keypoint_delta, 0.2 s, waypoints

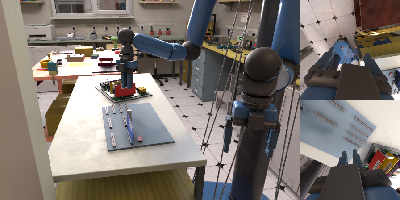R -107 344 1060, -2 100 0, -83 -2 56, 20. L 253 343 526, -1 100 -1, -98 -1 21, 94. Base. Camera 477, 0 37 93, 100 0 0

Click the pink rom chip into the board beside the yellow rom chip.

R511499450504500502497501491 L500500500 B500500500
